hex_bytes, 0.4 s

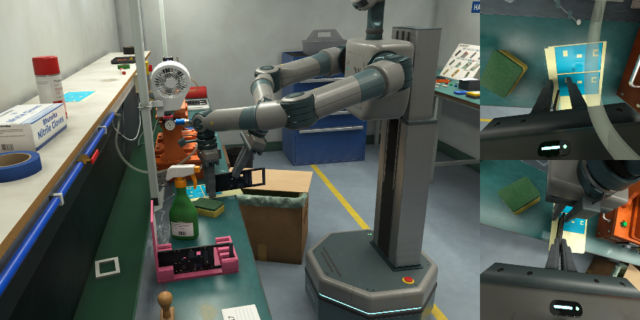R -34 554 1435, -45 89 8, -23 -21 95, 5. L -126 618 1421, 2 100 -2, -32 2 95, 35. Base. Camera 632, -1 33 94, 100 3 0

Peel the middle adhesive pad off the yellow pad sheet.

800800800800800800FFF800800800800800800B97800800800
